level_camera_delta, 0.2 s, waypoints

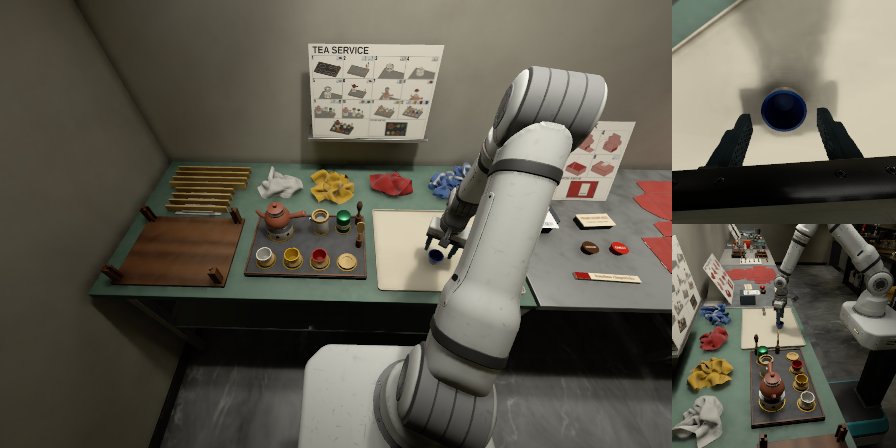R 331 737 487, 0 100 -1, -89 0 45, 63. Base. Camera 806, 0 78 63, 100 0 0

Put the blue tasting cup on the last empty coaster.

R500513501500500500500 B500500500
